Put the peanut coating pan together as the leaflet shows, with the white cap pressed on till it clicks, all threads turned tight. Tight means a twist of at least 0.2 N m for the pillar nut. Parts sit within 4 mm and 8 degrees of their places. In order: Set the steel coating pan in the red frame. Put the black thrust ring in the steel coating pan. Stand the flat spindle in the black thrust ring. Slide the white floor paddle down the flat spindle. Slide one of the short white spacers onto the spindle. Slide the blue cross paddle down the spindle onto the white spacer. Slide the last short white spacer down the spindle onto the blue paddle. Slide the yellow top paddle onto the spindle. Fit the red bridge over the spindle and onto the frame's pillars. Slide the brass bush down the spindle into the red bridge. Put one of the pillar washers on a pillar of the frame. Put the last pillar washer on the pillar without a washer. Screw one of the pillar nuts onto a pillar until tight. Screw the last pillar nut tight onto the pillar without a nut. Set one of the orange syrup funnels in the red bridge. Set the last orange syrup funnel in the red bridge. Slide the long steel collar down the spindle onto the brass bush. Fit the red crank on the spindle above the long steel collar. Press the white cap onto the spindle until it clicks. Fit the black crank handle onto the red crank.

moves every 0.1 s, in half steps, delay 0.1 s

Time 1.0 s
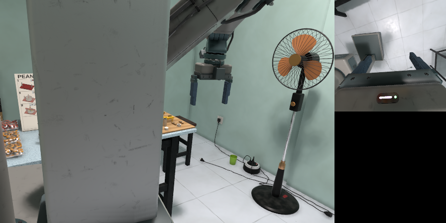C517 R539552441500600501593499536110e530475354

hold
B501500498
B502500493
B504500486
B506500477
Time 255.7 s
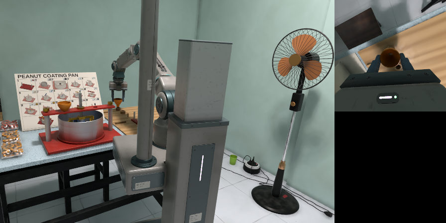C517 R426602629496599515596500529054e475515552

R491448394500490498500e521408437
R491452382498490498500
R491452380498490500500
R489452380498488500500
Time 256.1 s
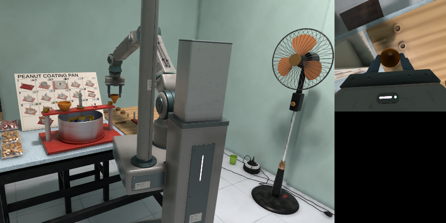C517 R424591605495599515593500536054e480496537

R489452380500488498500
R491452380500488498500
R491452380498488500500
R489454382498490500500
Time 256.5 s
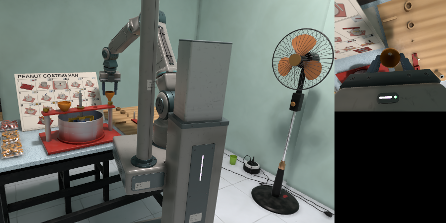C517 R422581580493599515590500544054e484482519

R489454382498490500500
R489452380498488498500
R491452380498488498500
R489452382498488500500
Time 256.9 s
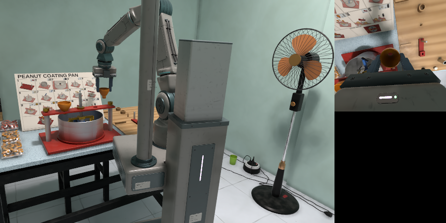C517 R421571554492599514586500551054e490474502

R490454384500490500500
R491462390500490500500
R491476404498490500500
R494502440
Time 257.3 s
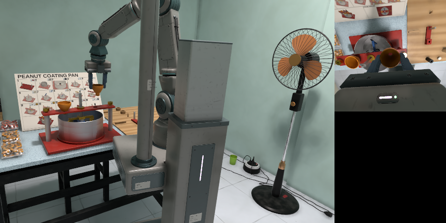C517 R419563531491599513582500557054e497470488

R495524474
R497522494
R500508498
hold
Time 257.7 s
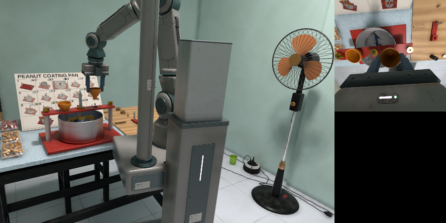C517 R418567527491599512581500558054e496470488

hold
R500500502
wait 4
R500514500
R500530500
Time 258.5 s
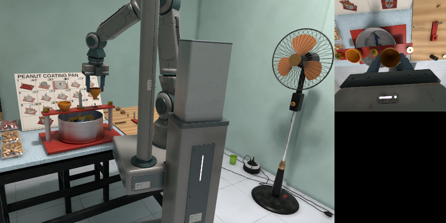C517 R418567527491599512581501558054e496470489

R500536502
R502534500
R502524500
R500516500
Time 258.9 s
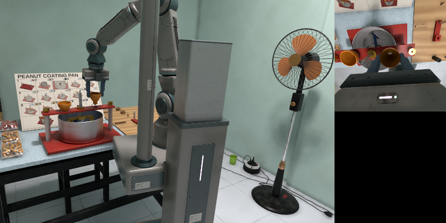C517 R418574527491599512581500558054e493471491

R500512500
R500510500
R500510500
R500510502
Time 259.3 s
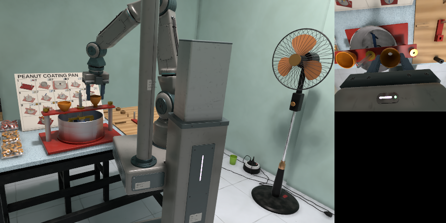C517 R418577527491599512581500558054e492472493

hold
hold
hold
R500504500
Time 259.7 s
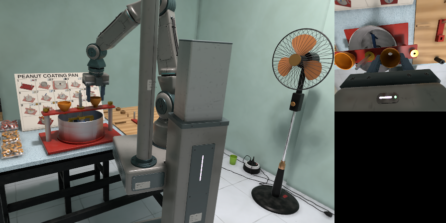C517 R418578528491599512581501558054e492472493

R500510500
R502514500
R502514500
hold
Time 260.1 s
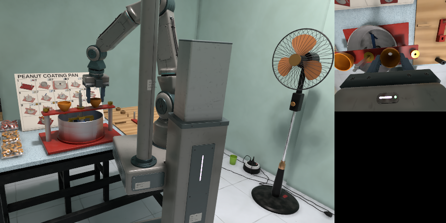C517 R418580528491599512581501558054e491472494

hold
hold
R500502500500500500511
hold
R500500500
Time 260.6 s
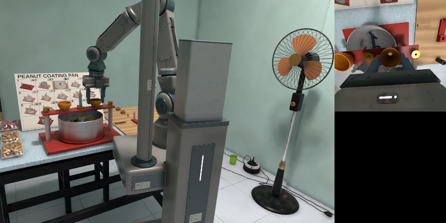C517 R418581528491599512581501558065e491472494

hold
hold
hold
R500484500
R500462500
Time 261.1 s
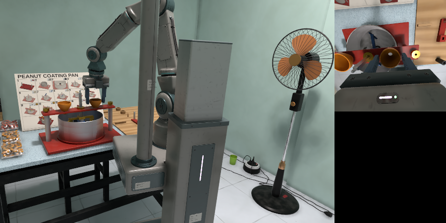C517 R418580528491599512581500558065e491472494

R500432500
R507418505500500500497
R542444521498500498500
R578486539497500496497
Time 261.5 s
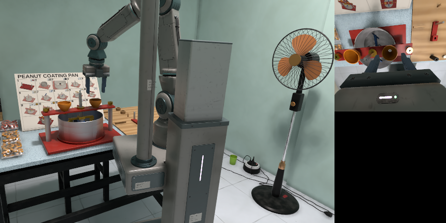C517 R422566529491599512581500558062e498470487

R598522552495500497500
R603540553495500497497
R605548553495500497500
R605548553497500496497
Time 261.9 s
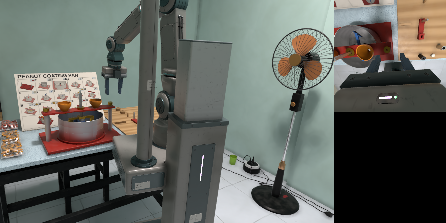C517 R446574542493599509581500558053e503469484

R605548553497500496500
R605548555497500496497
R605548555497500496500
R605548553495500497497
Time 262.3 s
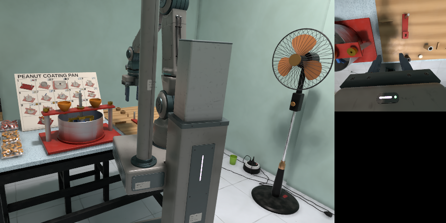C517 R466583553496600507581500558050e503470490

R605548553495500497500
R605548555497500494497
R605548553497500494500
R602548551497500496500
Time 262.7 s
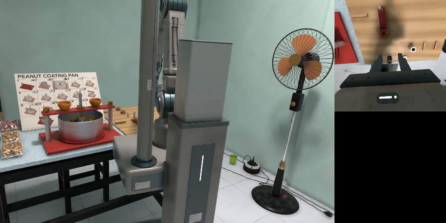C517 R489594564499600503581499559044e505472503

R592550549497500496500
R574552538
R543548525
R518538509500500498497
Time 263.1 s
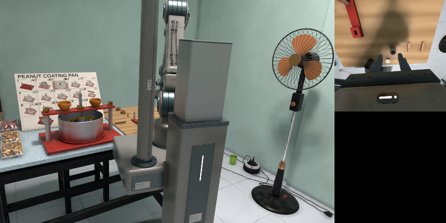C517 R505605573500600501581499559044e508477517

R504522501500500498497
hold
hold
hold
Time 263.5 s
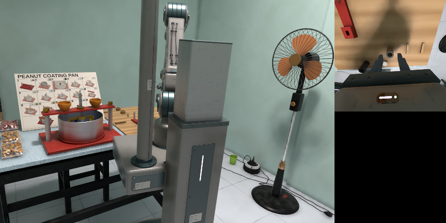C517 R505608573501600501581498559041e508479520

hold
hold
R498514500
R498528500
R500534502
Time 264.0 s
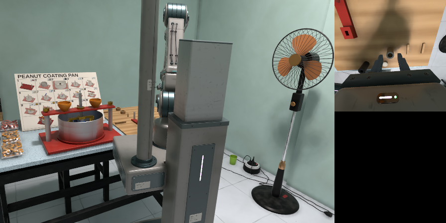C517 R505611573501600501581499559041e507480522

R500530500
R500518500
hold
R500500500
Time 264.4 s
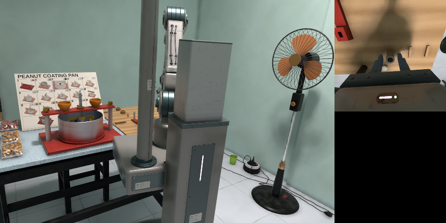C517 R505615573501600501581498559041e507482526

R500500500502500502460
hold
R500500500500500500500
R500500500
hold
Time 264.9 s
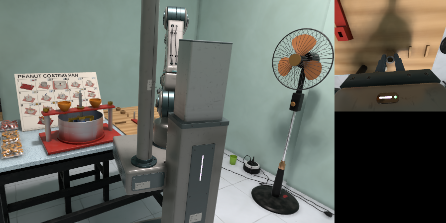C517 R505615573501600502581498559023e507482526

hold
R496484499
R489466496
R465450484
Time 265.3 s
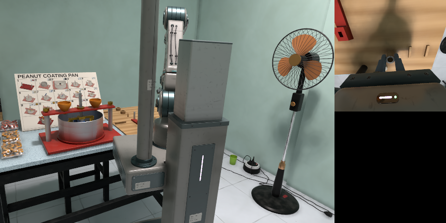C517 R504613573501600502581499559023e507480523

R436442473
R413436465
R404436460
R399436459
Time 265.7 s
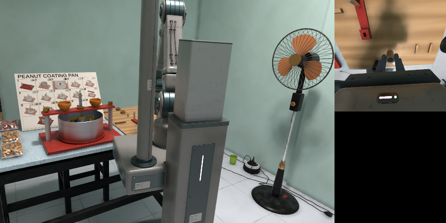C517 R487598566501600502581498559023e502474508

R397436457
R399436457
R399436455
R401434455
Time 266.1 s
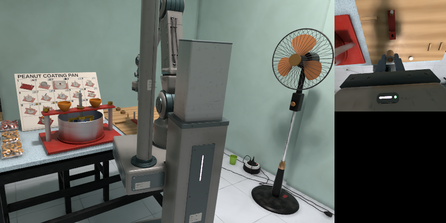C517 R468586557500600502581498559023e500471496

R402434452
R404434450
R404434448
R405434446
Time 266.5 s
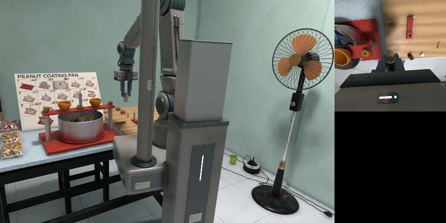C517 R444570545500600502581499558023e500470489

R407434443
R408434441
R408436441
R408436439
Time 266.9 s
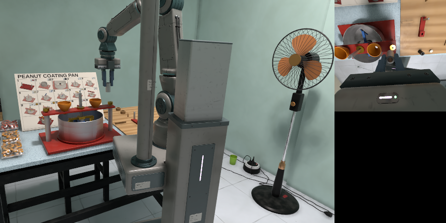C517 R427558533500600502581499558023e497470488

R410436439
R417444444
R429460452
R452492468
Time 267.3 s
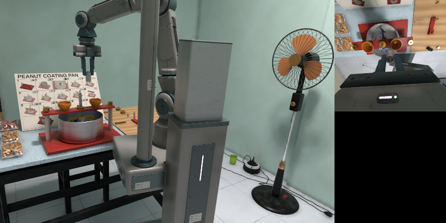C517 R409545520499600501581500558023e490472491

R479520485
R495520497
R500506500
R500500500
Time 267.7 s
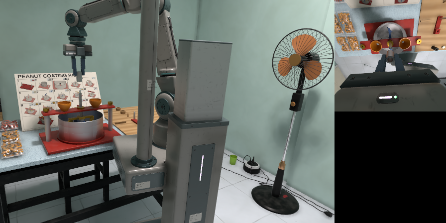C517 R404547517499600501581500558023e487473492

hold
hold
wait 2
R502510500
R502520502
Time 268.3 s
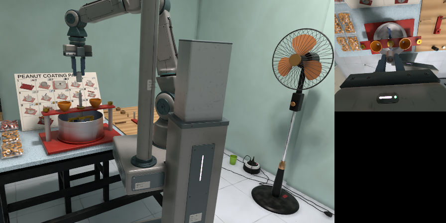C517 R404548517499600501581500558023e487473492

R500534502
R500540502
R500536502
R502526502
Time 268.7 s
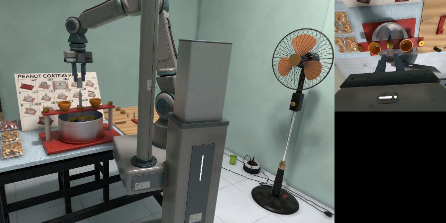C517 R404556518499600501581500558023e486473494

R502518500
R500512500
R500510500
R500512500
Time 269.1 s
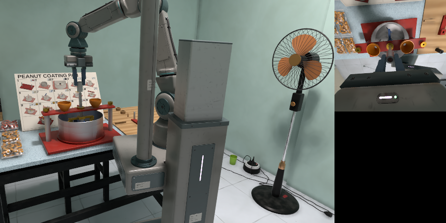C517 R404559518499600501581500558023e485474494

R500512500
R500510500
hold
hold
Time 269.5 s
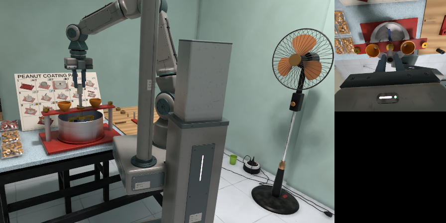C517 R404561518499600501581500558023e484474495

hold
R500516500
R500536500
R500556500
R502566500e482512524
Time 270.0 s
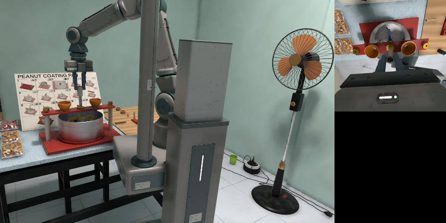C517 R404566518499600501581500559023e482475496

R502556500
R500536502
R500516500
hold
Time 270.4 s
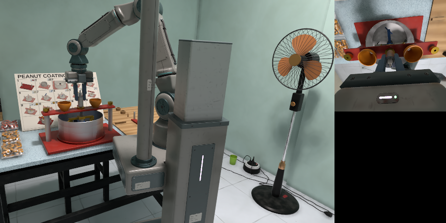C517 R404577518499600501581500558023e480476499

hold
R500502500500500500514
hold
hold
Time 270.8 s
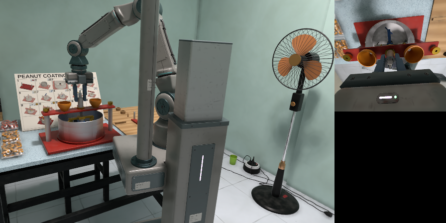C517 R404577518499600501581500558037e480477499

hold
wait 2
R500484500
R500464500
R500436500
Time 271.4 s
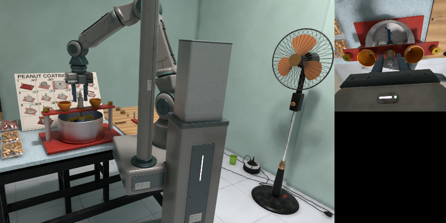C517 R404574518499600501581500559037e481476498

R504418501
R519408513
R535420528
R559470548
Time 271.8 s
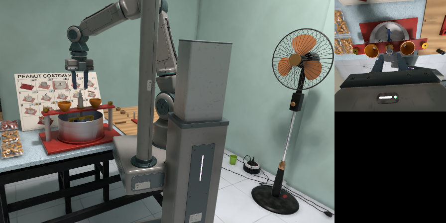C517 R407558519499600501581500559037e489473493

R576524560500502500503
R585550566
R587554568
R587556568
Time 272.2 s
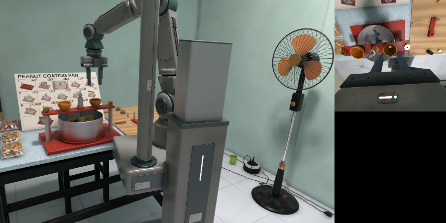C517 R423562533499600501582500558040e495471492

R587556568
R587554568500502498500
R585554568500502498504
R585554568
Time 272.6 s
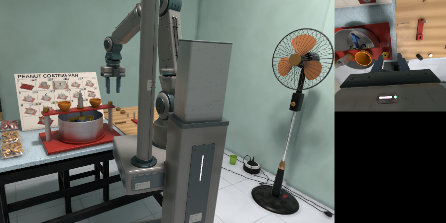C517 R443576550500600501582500557044e497472496

R585556566
R584558564
R578562561502502500500
R568574553
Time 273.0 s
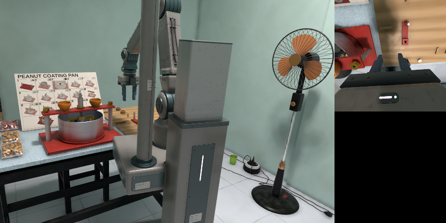C517 R461588564500600501582499557044e498474506

R554584541
R535588528
R519584515
R507566507
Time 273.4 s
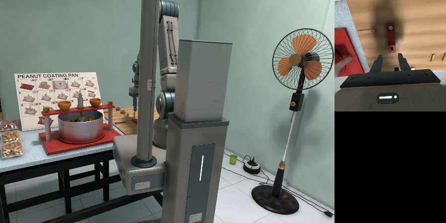C517 R470607571500600501582499557044e495480520

R502544502
R500520500
R500506500
hold
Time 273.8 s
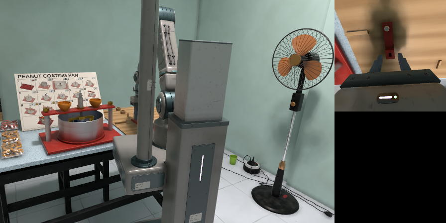C517 R470613571500600502582499557044e494483525

hold
R500514500
R500528500
R500534500
